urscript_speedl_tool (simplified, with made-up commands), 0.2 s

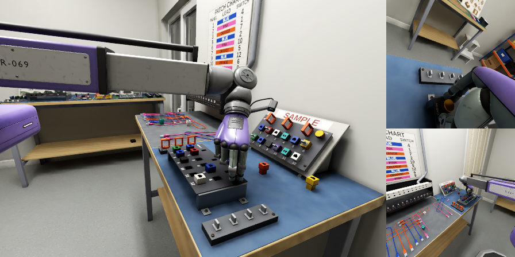R 108 224 386, 0 100 0, -29 0 -96, 26, tips 14 28 122, 24 68 123, 7 71 123, -9 30 77, -18 31 68. Base. Camera 285, 0 29 96, 100 -2 0

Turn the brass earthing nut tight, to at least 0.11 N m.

speedl(in_tool([0.001, 0.003, 0.002, 0.02, 0.01, -2.05]), a=5)
rq_move(188)
set_thumb([0.000, 0.000, 0.000])
set_index([0.000, 0.000, 0.000])
set_middle([0.001, -0.005, 0.000])
set_ring([0.000, 0.000, 0.000])
set_little([0.000, 0.000, 0.000])
set_base([0.000, 0.000, 0.00])
